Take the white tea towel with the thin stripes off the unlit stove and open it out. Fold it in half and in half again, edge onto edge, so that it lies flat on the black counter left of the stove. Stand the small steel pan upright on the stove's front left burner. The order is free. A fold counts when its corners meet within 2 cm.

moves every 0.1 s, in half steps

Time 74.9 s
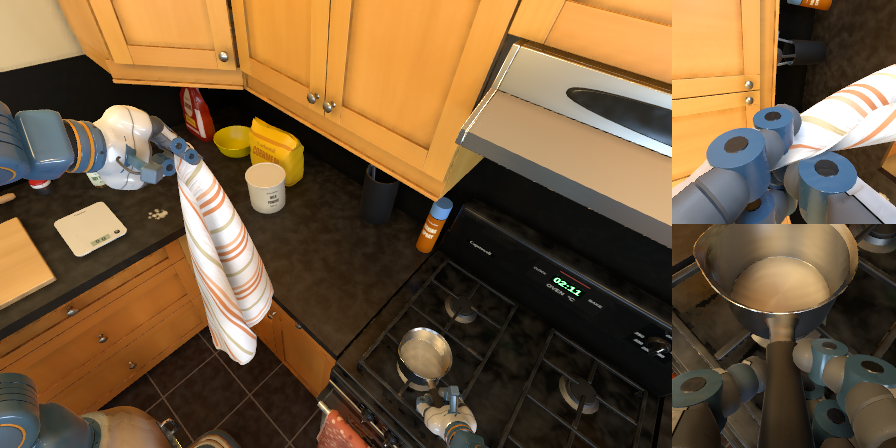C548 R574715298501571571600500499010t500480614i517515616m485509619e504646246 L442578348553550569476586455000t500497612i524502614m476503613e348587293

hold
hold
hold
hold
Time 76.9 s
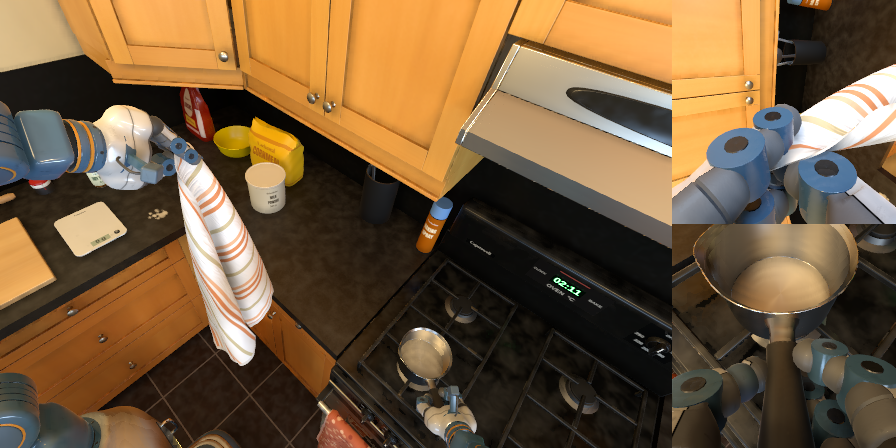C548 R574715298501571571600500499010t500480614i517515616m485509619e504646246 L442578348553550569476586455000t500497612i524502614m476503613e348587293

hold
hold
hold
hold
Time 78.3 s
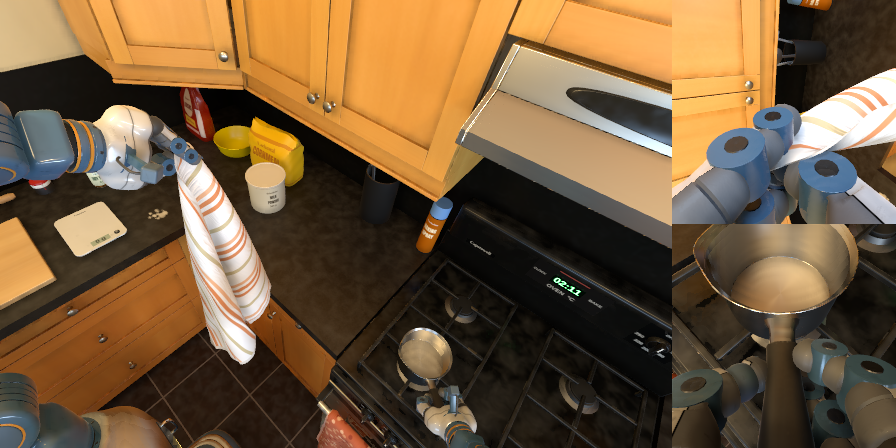C548 R574715298501571570600500499010t500480614i516515616m485510620e504646246 L442578348553550569476586455000t500497612i524502614m476503613e348587293

R498502501t500499500i500501500m500500499
R499502498t500499500m501502497
R499500498t500498500i500502500m501504499
Rt500498500i500502500m501503498 L497498503500498500500
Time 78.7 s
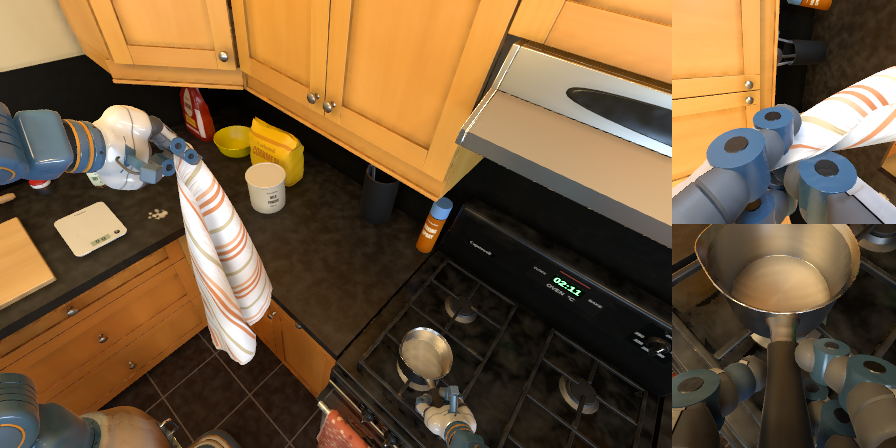C548 R574715298501571570600500499014t500477615i517517616m484512618e504646246 L442578348553550569476586455000t500497612i524502614m476503613e348587293

Rt500496500i500505500m501506499 L494496507500494500500
Rt500489501i499513501m501519500 L491492513502490499500
Rt500486501i499516501m501526498 L489490518502486499500
Rt500489501m500519499 L488492521502484499500
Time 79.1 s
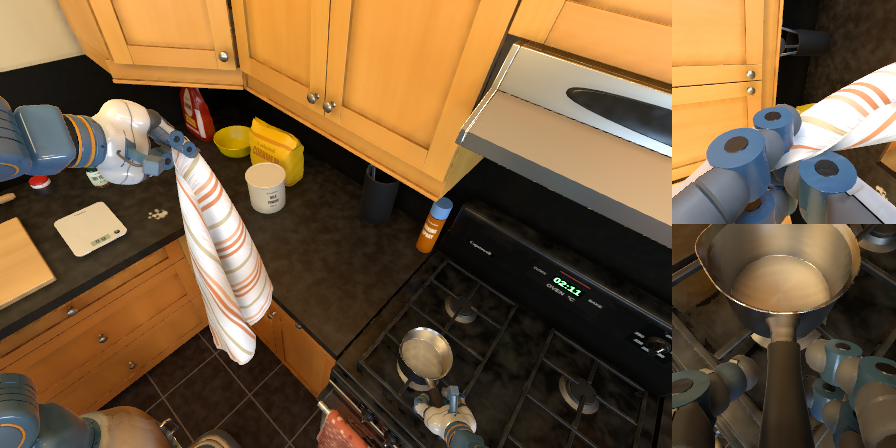C548 R574715298501571571600500499034t500469615i516526617m485525617e504646246 L440576351548549573480587454000t500497612i524502614m476503613e349587294

R499498498t500495501m500510500 L489492523502484499500
R500478491t500499500 L487490524502484499500
R498452481m500500501 L486490522502482499500
R488430475 L486490522504482498500
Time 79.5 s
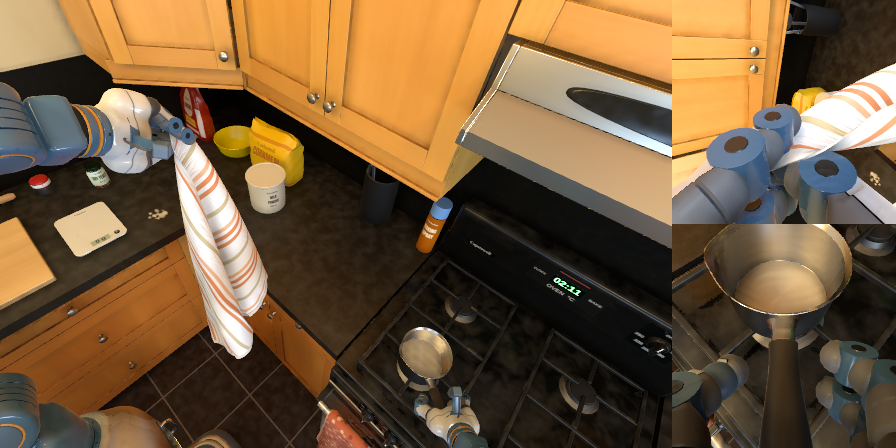C548 R574710296501571571600500499048t500464616i516534617m485535617e503642245 L437575356538548579486587453000t500497612i524502614m476503613e352587297

R477418473503500501500 L486490522504484498500
R449430486509498500500 L484492523502484499500
R418456505515496500500 L486490522502484499500
R402474517516494501500e456422485 L486490522502484499500
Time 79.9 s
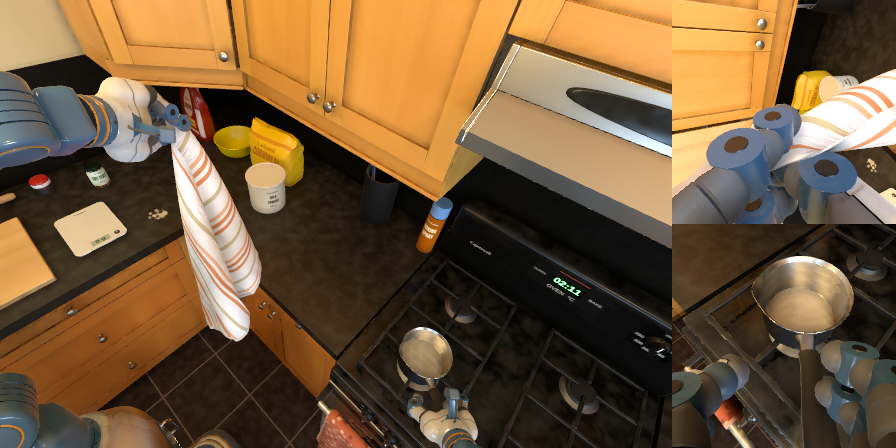C548 R563696294500566575600500500047t500464616i516534617m485534618e496624240 L434573362528546584493588454000t500497612i524502614m476503613e355588299

R399482520516494501500e458436484 L487490524502482499500
R400486522516496501500e461446478 L487490524503482501500
R398488523516496501500e466452474 L489492523504484500500
R399486520516496501500e469458475 L486490522504484498500
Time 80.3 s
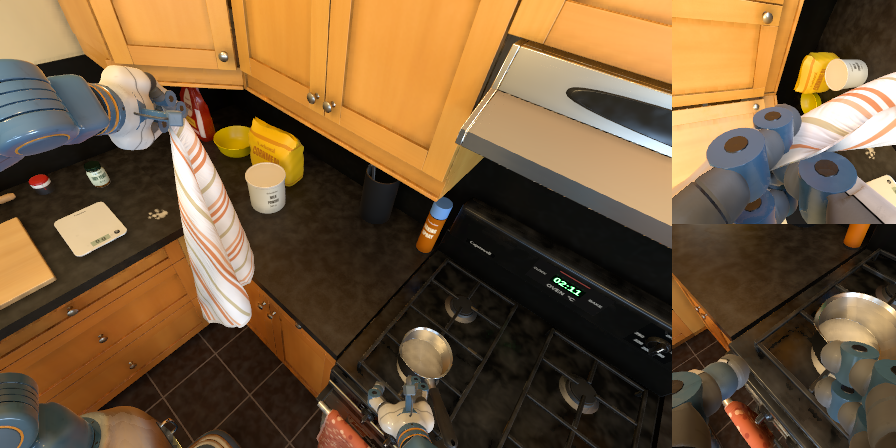C548 R541693298497556583600500503047t500464616i516534617m485534618e487611235 L432571367517545588499589455000t500497612i524502614m476504613e359588302

R398486523516494501500 L484490523502482499500
R400492526516496501500 L487492524502482499500
R403498534516496501500 L489492525502484499500
R405502537516496501500 L488492521502486499500
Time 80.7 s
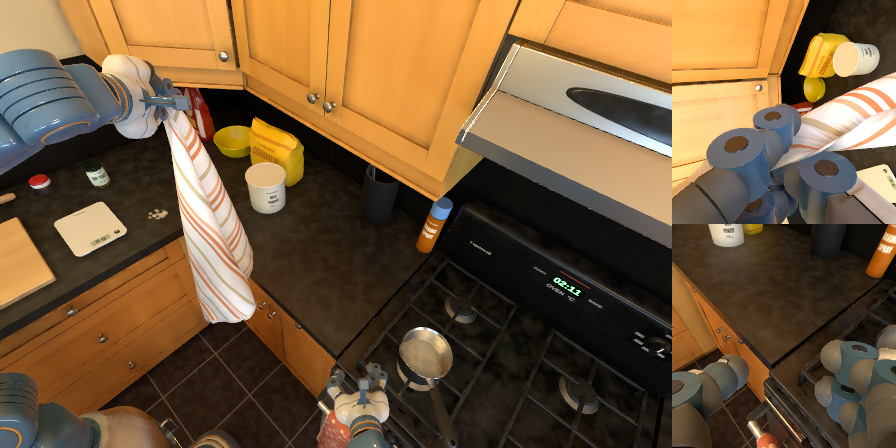C548 R519691304495545589600500506047t500464616i516534617m485534618e482605231 L429569372506544590506590456000t500497612i524502614m476504613e365589305

R407506541516498501500 L488492517502486499500
R406508544516498501500 L492494512503490501500
R406508544516498501500 L495496509503494501500
R407508543516498501500e495508542
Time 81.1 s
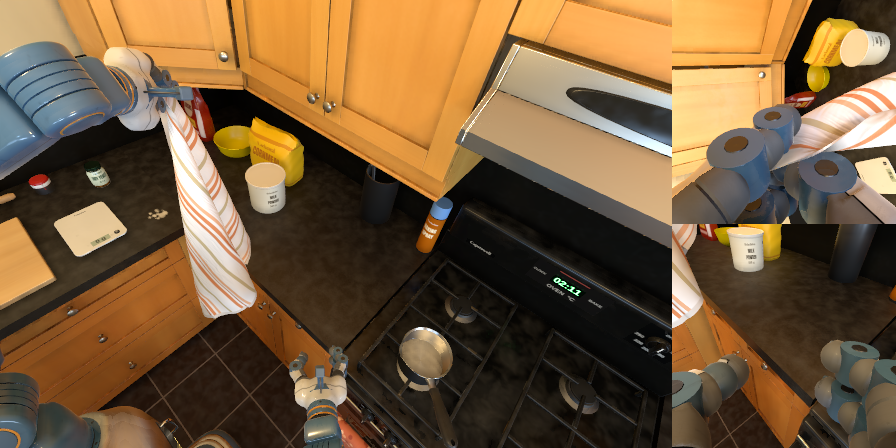C548 R498692314493534594600500507047t500464616i516534617m485534618e481605235 L427568375499542591509590458000t500497612i524502614m476504613e368590307

R406508544514498502500
R406506545516498501500
R408508545516498501500
R411508541514498502500
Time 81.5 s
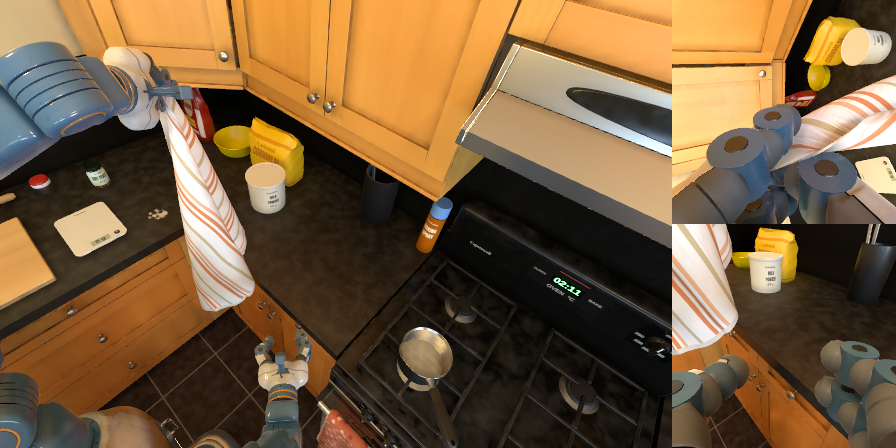C548 R479694323492524597600500509047t500464616i516534617m485534618e479608247 L427568375499542591509590458000t500497612i524502614m476504613e368590307

R416506539513498500500
R435504530511498499500
R456504520507500501500
R477502508505500502500
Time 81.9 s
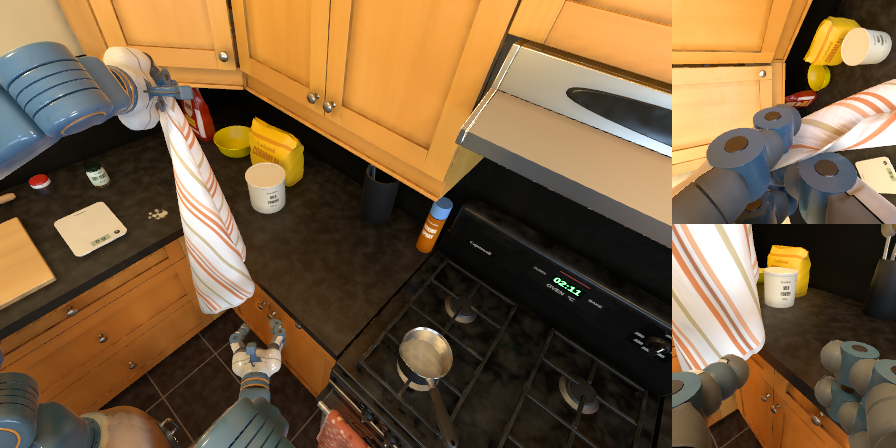C548 R463696331491515598600500509047t500464616i516534617m485534618e477613258 L427568376499542591509590458000t500497612i524502614m476504613e368590307

hold
hold
hold
hold
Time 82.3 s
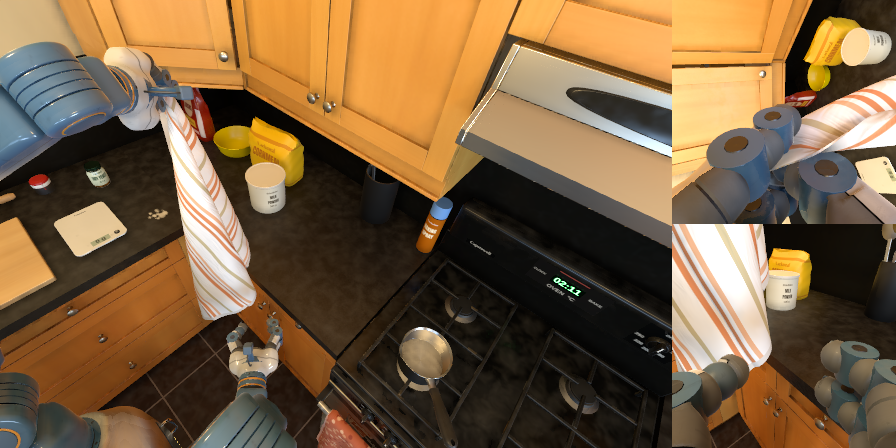C548 R461696331490514599600500510047t500464616i516534617m485534618e477614259 L427568375499542591509590458000t500497612i524502614m476504613e368590307

hold
hold
hold
hold
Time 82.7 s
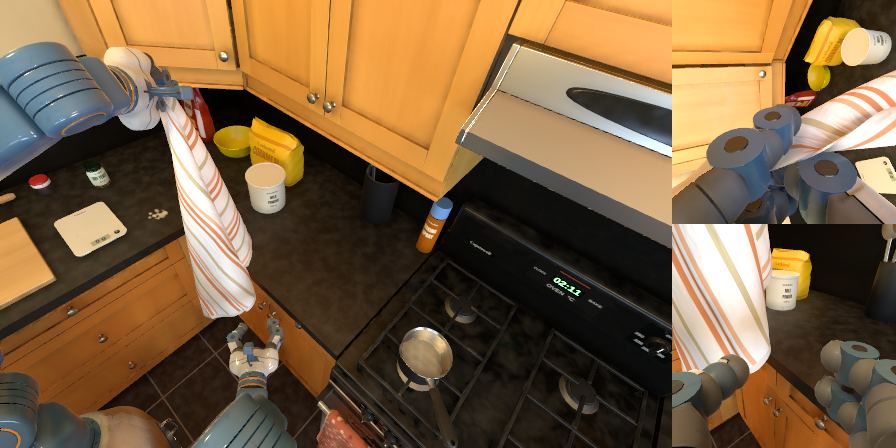C548 R462696331490514599600500510047t500464616i516534617m485534618e477614259 L427568375499542591509590458000t500497612i524502614m476504613e368590307

hold
hold
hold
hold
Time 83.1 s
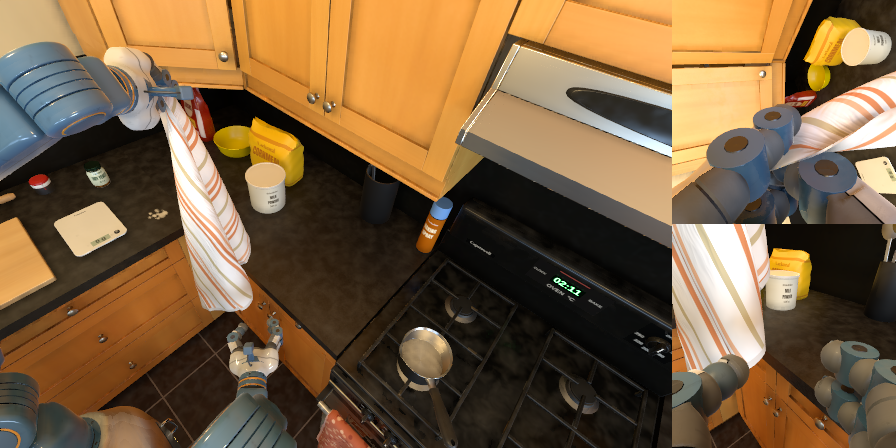C548 R462696331490514599600500510047t500464616i516534617m485534618e477614259 L427568375499542591509590458000t500497612i524502614m476504613e368590307

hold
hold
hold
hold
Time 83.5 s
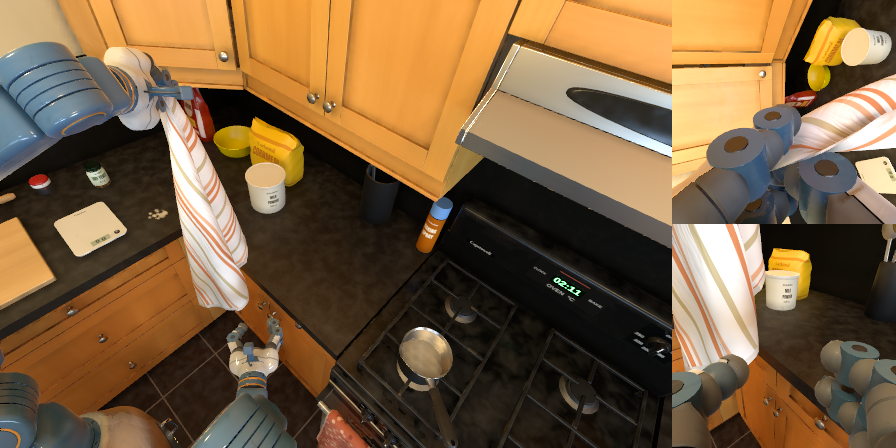C548 R462696331490514599600500510047t500464616i516534617m485534618e477614259 L427568375499542591509590458000t500497612i524502614m476504613e368590307

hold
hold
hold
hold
